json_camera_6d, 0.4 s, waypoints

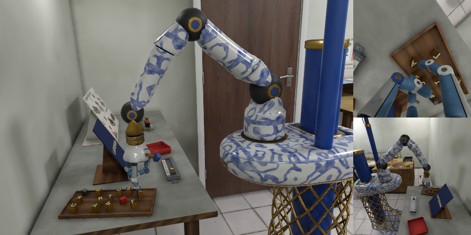R -127 225 927, 5 96 28, -91 16 -38, 35, tips 0 28 103, 21 12 147, -21 12 147. Base. Camera 523, -5 -96 -27
{"arm": {"position": [-0.127, 0.225, 0.927], "rotation": [0.406, 0.235, -0.883, -0.912, 0.161, -0.377], "gripper": 0.035, "thumb": [0.000, 0.028, 0.103], "index": [0.021, 0.012, 0.147], "middle": [-0.021, 0.012, 0.147]}, "base": [0.000, 0.000, 0.000]}

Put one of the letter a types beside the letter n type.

{"arm": {"position": [-0.120, 0.243, 0.933], "rotation": [0.409, 0.227, -0.884, -0.911, 0.162, -0.380], "gripper": 0.036, "thumb": [0.000, 0.029, 0.102], "index": [0.021, 0.013, 0.148], "middle": [-0.021, 0.011, 0.148]}, "base": [0.000, 0.000, 0.000]}
